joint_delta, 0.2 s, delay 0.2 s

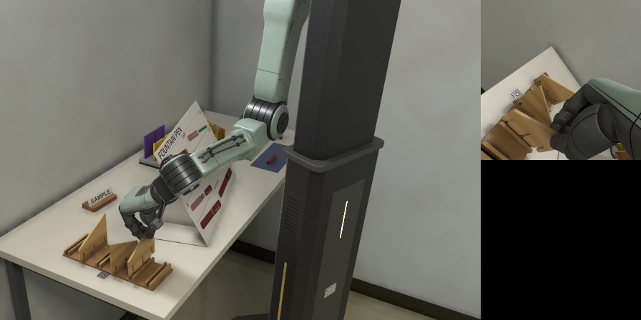R joints -105 4 89 -42 -100 70, 112 397 109, 16 -27 -95, 91 42 3, 0, tips 20 46 148, 30 64 150, 11 64 149, -14 49 72. Torso joints 843. Base. Camera -762 905 817, 66 -61 -45, -65 -75 6

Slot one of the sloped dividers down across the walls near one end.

R500500504499496496500t504531485i497483493m495484492r500502496 B500500500
